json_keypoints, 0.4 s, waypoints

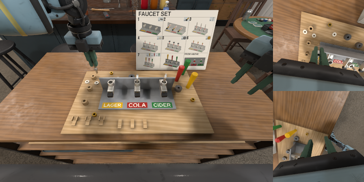R 405 -324 194, 0 0 -100, -86 -50 0, 40. L 567 181 153, 1 0 -100, 0 -100 0, 7. Base. Head 0 51. Camera 185 0 436, 63 0 -78, 0 -100 0
{"right": {"points": [404.9, -323.8, 314.1, 431.2, -309.2, 194.2, 379.4, -339.3, 194.1]}, "left": {"points": [565.9, 181.0, 273.1, 566.8, 167.5, 153.0, 566.7, 195.0, 153.1]}, "base": [0.0, 0.0, 0.000], "head": [-0.001, 0.891]}

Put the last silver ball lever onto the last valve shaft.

{"right": {"points": [406.1, -322.9, 313.8, 432.1, -309.0, 193.7, 379.9, -338.6, 193.9]}, "left": {"points": [501.5, 113.0, 302.0, 501.6, 102.6, 182.0, 501.6, 123.1, 182.0]}, "base": [-0.6, -0.2, 0.000]}
